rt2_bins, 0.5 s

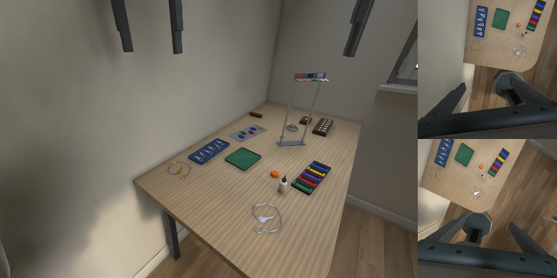R 507 -122 546, 0 0 -100, 0 -100 0, 128. L 524 334 538, 0 0 -100, 0 -100 0, 128. Base. Camera 138 36 563, 80 32 -50, 37 -93 0

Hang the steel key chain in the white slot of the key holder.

0 128 127 128 128 128 128 0 128 127 128 128 128 128 0 136 81 148
